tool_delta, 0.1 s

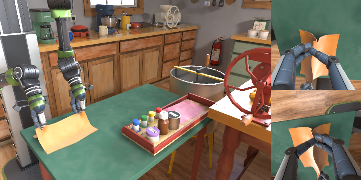R -396 511 733, 0 100 0, -67 0 75, 0, tips 0 -6 141, 12 5 144, -12 5 143. L -258 511 850, 0 100 0, 71 0 -71, 0, tips 0 -10 139, 12 -18 146, -12 -17 146. Base. Camera 582, 1 41 91, 100 -2 0

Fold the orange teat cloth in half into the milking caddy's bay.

R500500500t500515492i500487493m500489494 L500500499t500489493i500517493m500517493 B500500500
